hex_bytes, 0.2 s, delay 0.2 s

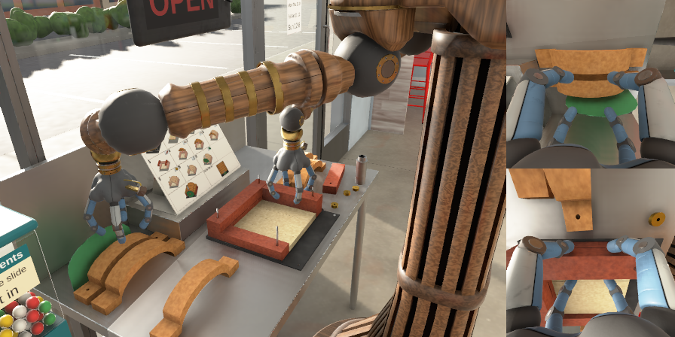R 115 718 1281, 0 100 -1, 24 -1 -97, 90, tips 0 -55 179, 55 0 178, 0 55 179, -56 0 179. L -399 629 954, 0 100 0, 25 0 -97, 92, tips 0 56 179, 56 0 179, 0 -56 179, -56 0 179. Base. Camera 787, -2 43 90, 100 4 0

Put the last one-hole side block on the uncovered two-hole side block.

87A7B96C47FD8037E389580080080080080080080080080080080080080080080080080080087E800800800800800800800800800800800800800800800
